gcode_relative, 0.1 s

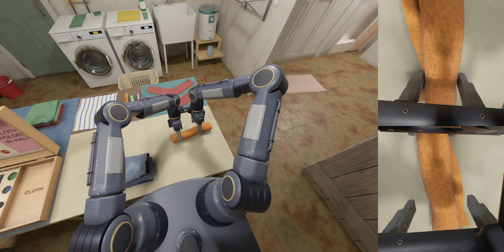R 472 -190 882, -19 4 -98, 98 7 -18, 82. L 454 -76 847, -43 0 -90, -90 0 43, 52. Base. Head -16 56. Camera 42 -21 1556, 54 -16 -83, -28 -96 0

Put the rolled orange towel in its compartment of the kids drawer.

T1 G91 G1 X-1.9 Y4.9 Z1.4 A0.7 B-2.9 C0.4 S82.2
T2 G91 G1 X0.0 Y0.0 Z0.0 A0.0 B0.0 C0.0 S51.9
